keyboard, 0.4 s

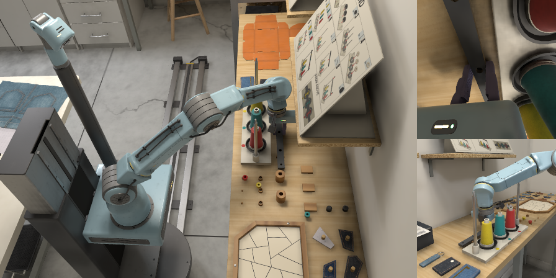R 144 1150 969, 0 99 -17, -100 1 6, 23. Base. Camera 1169, -8 77 64, 100 10 0

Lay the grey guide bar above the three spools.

> r11 x23
